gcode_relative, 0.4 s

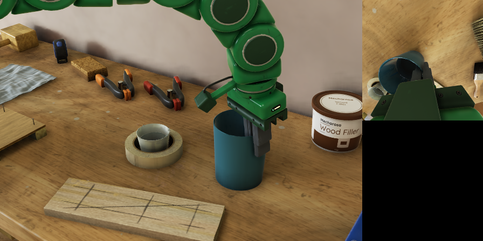R 754 404 93, 7 16 -98, 78 -63 -4, 8. Camera 851 -266 531, -29 82 -50, 95 32 -3

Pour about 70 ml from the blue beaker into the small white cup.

G91 G1 X0.7 Y0.0 Z-1.3 A0.0 B0.5 C0.0 S37.7
